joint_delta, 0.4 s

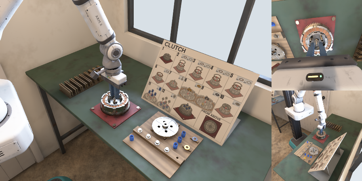R joints 2 40 118 0 22 -14, 521 -15 88, 0 0 -100, -20 98 0, 16. Torso joints 590. Camera 188 -643 672, 45 64 -62, 82 -57 1

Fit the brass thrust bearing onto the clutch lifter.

R553477470500554341516
